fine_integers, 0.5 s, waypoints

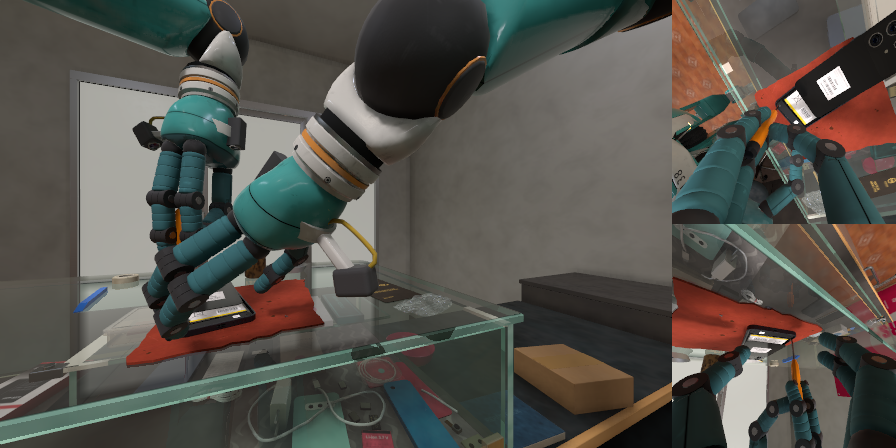R 427 -21 47, 56 46 -69, -64 77 0, 75, tips 0 -46 145, 12 46 147, -12 46 146. L 470 9 96, -6 6 -100, 87 -49 -8, 0, tips 0 -8 136, 12 -23 156, -12 -14 155. Base. Head -22 0. Camera 191 -34 113, 92 -38 0, -38 -92 0
42680,-2090,4688,-8001,22187,3381,7506,0,-4641,14528,1151,4568,14654,-1151,4582,14644,46961,948,9580,-26438,-15375,380,0,0,-793,13597,1152,-2303,15565,-1152,-1431,15526,0,0,0,-3912,5

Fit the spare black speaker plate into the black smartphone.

42683,-2088,4669,-8001,22190,3382,7461,0,-4607,14548,1151,4585,14627,-1152,4577,14651,47179,2029,10002,-18862,-24294,645,0,0,-873,13570,1151,-1780,15438,-1151,-1377,15548,4,-3,0,-3912,0
